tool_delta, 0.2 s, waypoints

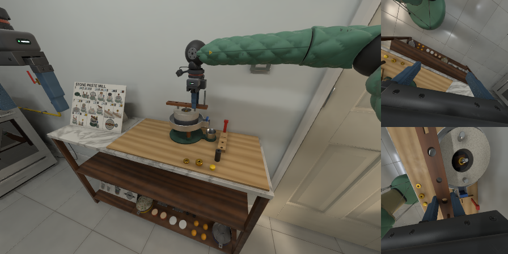R 22 215 569, 0 100 -1, 31 1 95, 29. L -323 93 248, 0 100 0, -100 0 6, 110. Camera 447, 0 51 86, 100 0 0

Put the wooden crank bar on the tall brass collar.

R516545493499500500490 L500500500
